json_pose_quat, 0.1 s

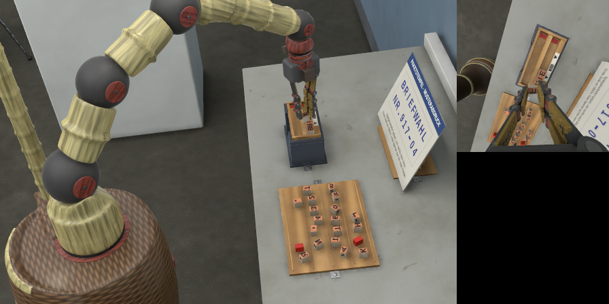R 716 185 173, -1 -1 -100, 100 3 -1, 21. Camera 6 -1232 1385, 24 73 -64, 90 -41 -13
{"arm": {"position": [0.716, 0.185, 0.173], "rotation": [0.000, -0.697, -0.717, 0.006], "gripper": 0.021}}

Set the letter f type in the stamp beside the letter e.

{"arm": {"position": [0.742, 0.220, 0.169], "rotation": [0.000, -0.779, -0.627, 0.001], "gripper": 0.013}}
